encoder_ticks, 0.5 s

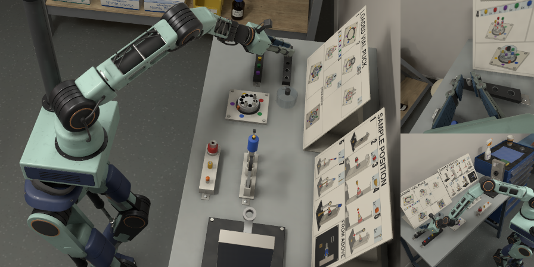R joints -39 65 23 74 58 -35 120, 600 586 59, 75 39 -54, 46 -89 0, 23. Torso joints 381. Base. Camera 492 -1057 1536, -7 63 -77, 99 13 2
1604,2786,2314,2896,2706,1647,3413,23,381,0,0,2048

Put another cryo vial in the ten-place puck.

1604,2799,2314,2887,2687,1644,3428,23,381,0,0,2048
